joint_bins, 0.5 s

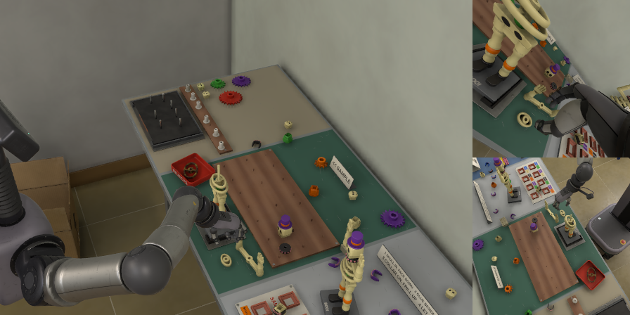R joints 144 48 37 119 -104 -59 84, 502 -178 78, 0 0 -100, 96 -28 0, 35, tips 12 16 104, 20 63 106, 5 63 105, -8 34 55. Torso joints 617. Base. Camera -61 -1037 1245, 43 62 -66, 83 -56 1

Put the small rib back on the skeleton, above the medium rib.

118 126 123 129 114 135 141 110 128 128 128 128 128 128 128 128 128 128 128 128 128 128 128 128
